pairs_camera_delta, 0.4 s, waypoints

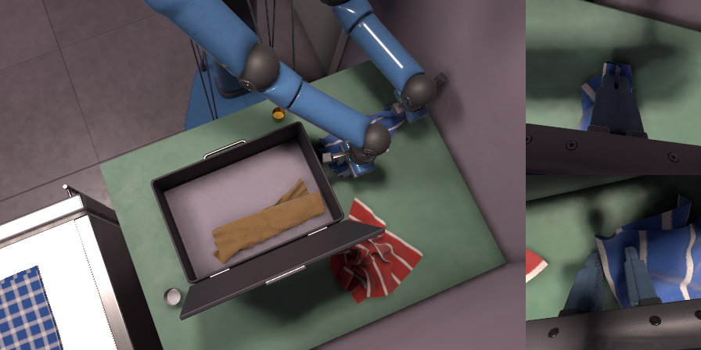R 227 -20 1340, -13 27 95, -39 -90 21, 27. L 399 -181 1382, 13 8 99, 43 89 -13, 3. Base. Camera 1339, 0 -22 -97

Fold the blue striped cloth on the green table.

R: position x=+1 y=-4 z=-20 rotation rx=+0.0 ry=-0.1 rz=-0.1 grip=+5 | L: grip=-3 | base forward=+0 left=+0 turn_left=+0.0
